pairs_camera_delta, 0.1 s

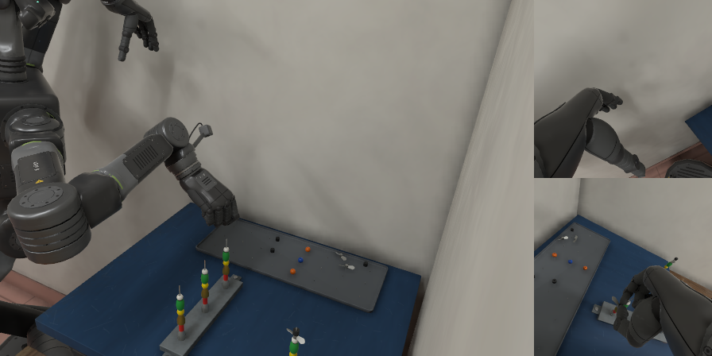R -103 100 959, 4 81 58, 84 29 -46, 0, tips 17 36 107, 19 53 108, 7 44 67, -10 42 60, -22 40 54. L -314 -311 1060, -11 84 53, -44 44 -78, 96, tips 15 12 123, 21 -106 124, 4 -106 125, -13 -107 122, -28 -104 102. Base. Camera 693, 6 -89 -45

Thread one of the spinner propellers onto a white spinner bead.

R: position x=-11 y=+16 z=-52 rotation rx=+0.4 ry=-4.9 rz=-2.5 grip=+1 thumb thumb_x=+0 thumb_y=+3 thumb_z=-2 index index_x=+0 index_y=-3 index_z=-1 middle middle_x=+0 middle_y=+0 middle_z=+0 ring ring_x=+0 ring_y=-1 ring_z=+1 little little_x=+0 little_y=+0 little_z=+0 | L: position x=+0 y=+0 z=+0 | base forward=+0 left=+0 turn_left=+0.0
